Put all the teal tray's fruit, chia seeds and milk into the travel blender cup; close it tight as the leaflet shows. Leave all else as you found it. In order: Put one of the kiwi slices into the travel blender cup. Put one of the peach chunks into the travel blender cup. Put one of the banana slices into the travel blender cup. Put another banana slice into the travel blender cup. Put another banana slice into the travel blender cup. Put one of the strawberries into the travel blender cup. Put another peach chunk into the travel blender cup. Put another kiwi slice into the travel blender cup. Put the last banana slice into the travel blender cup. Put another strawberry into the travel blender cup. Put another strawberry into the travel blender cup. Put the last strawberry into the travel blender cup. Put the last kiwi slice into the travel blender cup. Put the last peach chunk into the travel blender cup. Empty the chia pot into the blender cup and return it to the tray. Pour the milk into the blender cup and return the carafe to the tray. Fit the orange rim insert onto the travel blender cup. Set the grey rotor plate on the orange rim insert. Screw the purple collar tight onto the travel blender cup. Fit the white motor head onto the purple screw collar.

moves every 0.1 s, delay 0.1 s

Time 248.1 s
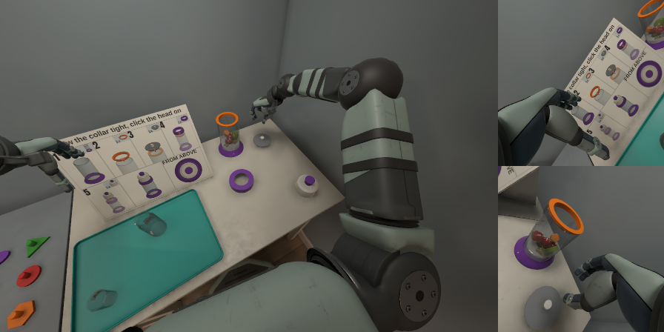C554 R513619395499600500423499564035t513516605i520563606m505563605r491534556e553540318 L399579301500600500535500406081t513510603i518411604m503411605r489410602e389530215 E480554

R513538504500509500500
R508531502500508500500
R504520501500506500500
R501508499
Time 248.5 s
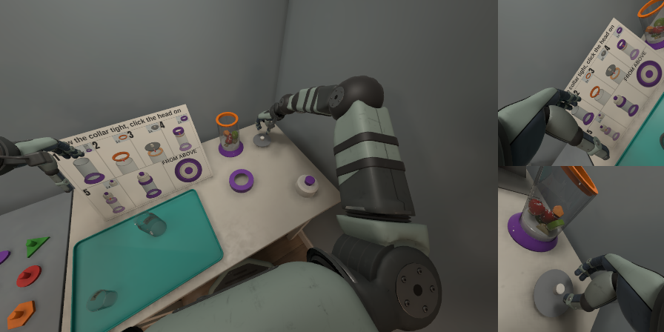C554 R518635397500600500432500573035t513515605i520563606m505563605r491534556e553549322 L399579301500600500535500406081t513510603i518411604m503411605r489410602e389530214 E480554

hold
hold
hold
hold
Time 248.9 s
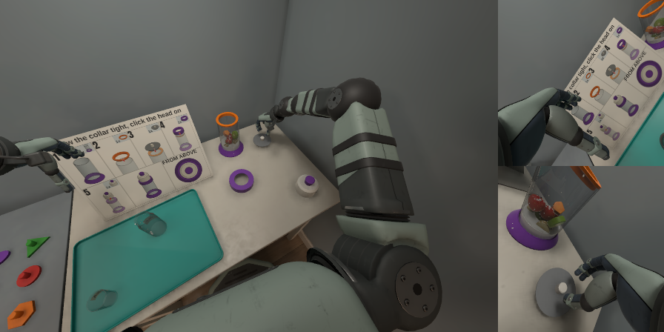C554 R518636397500600500433500574035t513515605i520563606m505563605r491534556e553550322 L399579301500600500535500406081t513510603i518411604m503411605r489410602e389530214 E480554

hold
hold
R500498499
hold
